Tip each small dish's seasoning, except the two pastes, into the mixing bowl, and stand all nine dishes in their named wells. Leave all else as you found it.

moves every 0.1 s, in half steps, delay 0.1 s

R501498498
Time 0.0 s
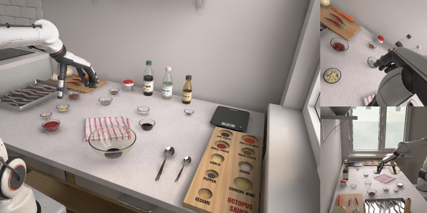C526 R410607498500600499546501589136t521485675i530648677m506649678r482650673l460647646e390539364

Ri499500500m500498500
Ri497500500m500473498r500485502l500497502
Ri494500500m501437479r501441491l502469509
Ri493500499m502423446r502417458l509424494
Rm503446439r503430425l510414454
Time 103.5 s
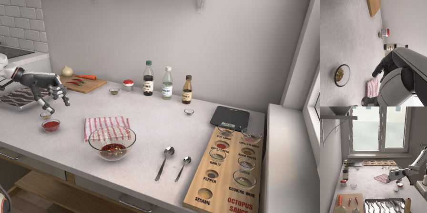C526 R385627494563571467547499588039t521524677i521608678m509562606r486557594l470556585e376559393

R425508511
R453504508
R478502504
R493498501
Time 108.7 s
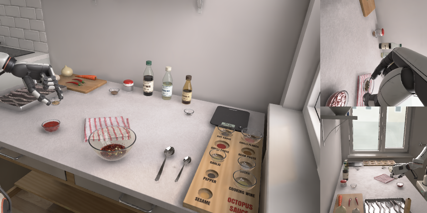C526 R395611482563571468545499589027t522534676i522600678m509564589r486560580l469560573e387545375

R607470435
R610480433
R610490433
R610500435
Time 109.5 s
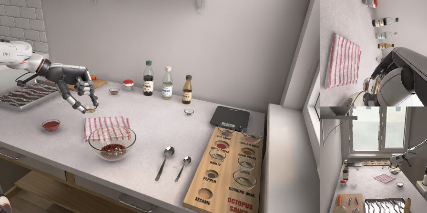C526 R439607456562572468546500589027t522534676i522600678m509564589r486560579l469560573e402537344

R597528433514500525500
R580528440519500534500
R560526448519500537500
R543522459521500538500
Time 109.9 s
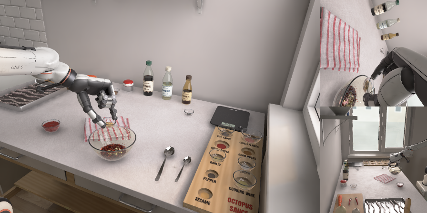C526 R460615441545586476546501589027t522534676i522600678m509564589r486560579l469560573e398539324

R528518472522500536500
R517516480520500535500
R509518482520500535500
R505520485519502537500
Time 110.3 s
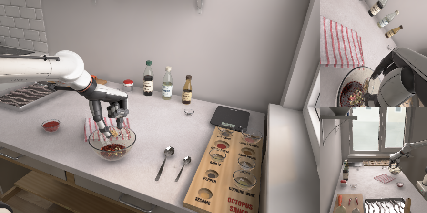C526 R464620436522597488546501589027t522534676i522600678m509564589r486560579l469560573e392540321

R504518484519502537500
R504518484520500539500
R505514485521500542500
R506512488524500546500
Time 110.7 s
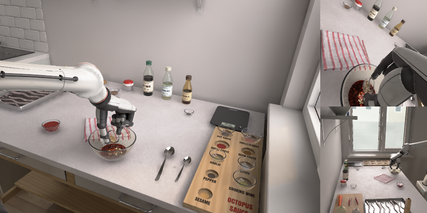C526 R463624433491599504546500589027t522534676i522600678m509564589r486560579l469560573e388540327

R506504488525500548500
R508496488526500551500
R511484492526500551500
R510474494525500548500
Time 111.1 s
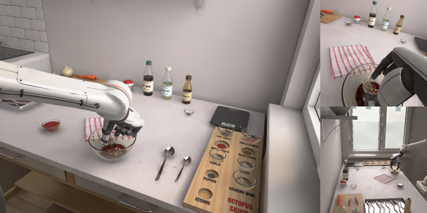C526 R463624431457587523546500589027t522534676i522600678m509564589r486560579l469560573e396538338

R509468496525500548500
R506466496524500550500
R506468496524498550500
R505468496524498550500
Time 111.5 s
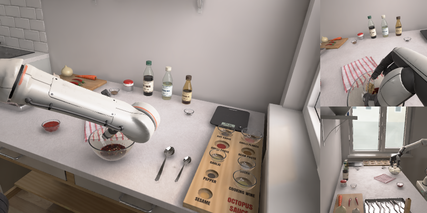C526 R464615431431562537547499588027t522534676i522600678m509564589r486560579l469560573e409538344

R504470497524498550500
R501472498524498550500
R501478498521498547500
R498482499519498539500
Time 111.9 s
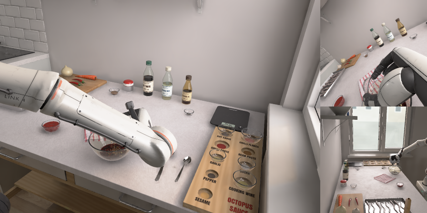C526 R464607431415526545547499588027t522534676i522600678m509564589r486560579l469560573e422540347

R498490499511498526500
R498494499506498514500
hold
hold
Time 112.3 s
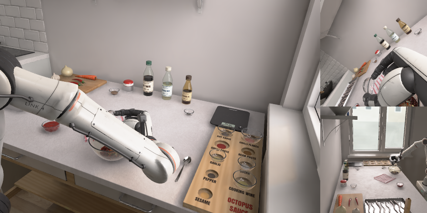C526 R464604431412509546546500589027t522534676i522600678m509564589r486560579l469560573e427541348

hold
hold
R497500501
R495500502
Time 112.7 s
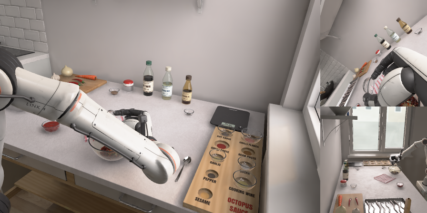C526 R464604431412509546546500589027t522534676i522600678m509564589r486560579l469560573e427541348

hold
hold
hold
R501500498498500499500
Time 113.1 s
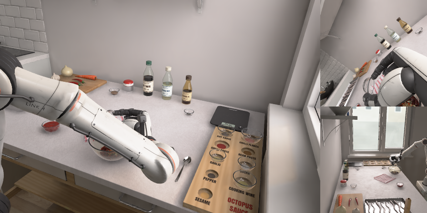C526 R464604431412509546546500589027t522534676i522600678m509564589r486560579l469560573e427541348

R501502498496500494500
R501508498491502482500
R498514499486502470500
R496520500480500461500t502513498i501488498r499501500
